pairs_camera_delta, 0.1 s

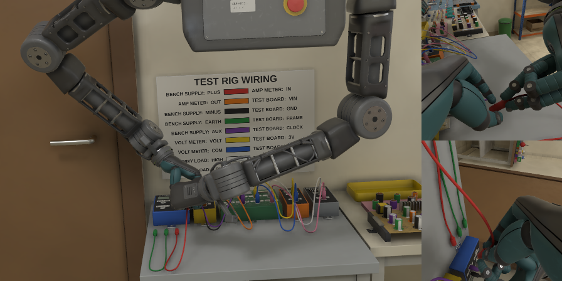R -61 167 1504, -1 29 96, -100 6 -3, 0, tips 15 37 125, 16 53 126, 7 45 64, -10 42 57. L -60 166 1536, 6 95 -29, -100 5 -4, 6, tips 16 -32 124, 16 -63 125, 7 -43 69, -10 -40 63. Base. Camera 610, -4 -97 -23

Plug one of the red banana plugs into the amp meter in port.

R: position x=+0 y=-5 z=-15 rotation rx=-3.1 ry=+0.1 rz=+0.0 thumb thumb_x=+2 thumb_y=+12 thumb_z=-3 index index_x=+2 index_y=-12 index_z=-4 middle middle_x=+0 middle_y=+0 middle_z=+0 ring ring_x=+0 ring_y=-1 ring_z=+0 | L: position x=+0 y=-3 z=+0 rotation rx=+0.8 ry=+0.0 rz=-0.1 grip=+1 thumb thumb_x=+0 thumb_y=+0 thumb_z=+0 index index_x=+0 index_y=+0 index_z=+0 middle middle_x=-1 middle_y=-1 middle_z=+5 ring ring_x=+0 ring_y=+0 ring_z=+2 | base forward=+0 left=+0 turn_left=+0.0
